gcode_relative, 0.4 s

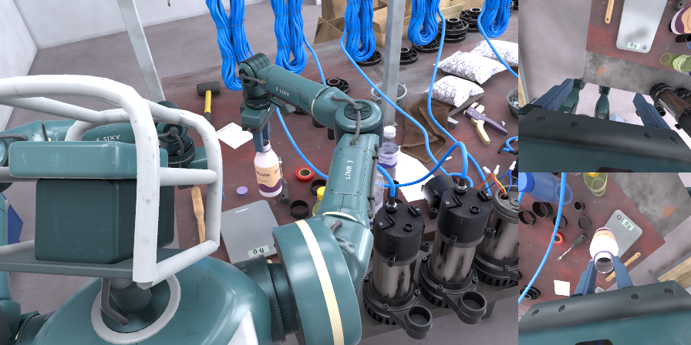R 596 -248 328, 5 4 -100, -80 59 -1, 30. L 413 -56 357, 0 0 -100, 0 -100 0, 110. Camera -281 -129 992, 75 -8 -65, -22 -97 -13

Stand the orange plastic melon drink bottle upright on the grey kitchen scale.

T1 G91 G1 X12.2 Y59.3 Z-72.8 A0.0 B0.0 C0.0 S24.4
